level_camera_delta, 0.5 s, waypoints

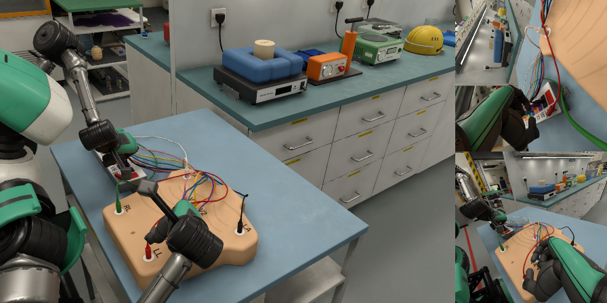R -114 527 538, -62 73 29, 42 0 91, 6, tips 18 32 107, 18 62 108, 7 43 74, -10 41 66, -21 39 59. L -281 592 859, -47 80 37, -64 -3 -77, 5, tips 17 -32 106, 18 -62 108, 6 -43 74, -10 -40 66, -21 -39 60. Base. Camera 1523, 3 53 84, 100 -5 0

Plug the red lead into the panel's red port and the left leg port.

R500500500500500500499t500500500i500500500m500500499r500500499l500500500 L500521500509495505499t500500500i499500500m500499500r500500500l500500500 B500500500
